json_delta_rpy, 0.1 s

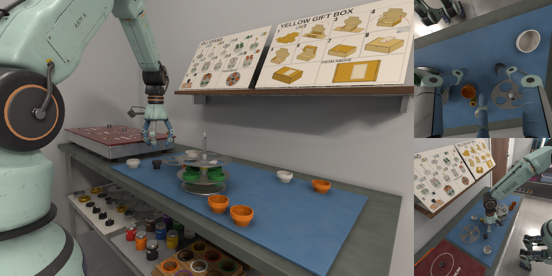R 405 260 126, 0 -1 -100, 72 70 -1, 62, tips 0 -39 147, 34 19 147, -33 19 146. Base. Camera -63 -448 291, 72 68 -17, 69 -72 2

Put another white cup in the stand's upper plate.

{"arm": {"position": {"x": -4.6, "y": 19.6, "z": -7.7}, "rotation": {"roll": -0.2, "pitch": 0.0, "yaw": -1.4}}}
